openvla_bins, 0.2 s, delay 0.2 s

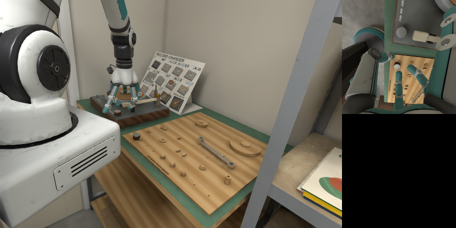R -185 -40 802, -8 91 41, 99 11 -7, 44, tips 0 -30 146, 113 -37 129, 18 25 146, -18 24 146, -111 -36 131. Base. Camera 436, 8 -91 -41

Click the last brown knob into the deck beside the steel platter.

134 132 122 130 102 116 71 128 128 128 128 128 128 128 128 128 128 128 128 128 128 128 128 128 128
